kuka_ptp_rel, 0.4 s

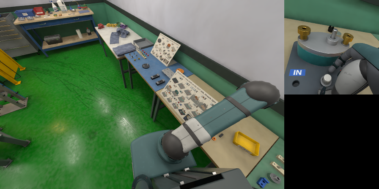R joints 76 49 115 -26 36, 227 -535 39, 39 -9 -92, -24 -97 0, 23, tips 15 20 124, 16 74 125, 6 43 74. Torso joints 694. Base. Camera 13 158 818, 59 -12 -80, -20 -98 0

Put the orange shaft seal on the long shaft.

PTP_REL {A1 2.63, A2 -4.02, A3 1.59, A4 2.71, A5 -1.09}
GRIP(23.2)
